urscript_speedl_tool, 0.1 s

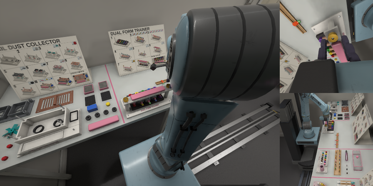R 155 372 419, 0 100 1, 15 1 -99, 36. Base. Camera 502, 0 75 66, 100 0 0

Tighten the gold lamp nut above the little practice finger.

speedl(in_tool([-0.026, 0.005, -0.001, 0.00, -0.01, -1.89]), a=5)
rq_move(127)
set_base([0.000, 0.000, 0.00])
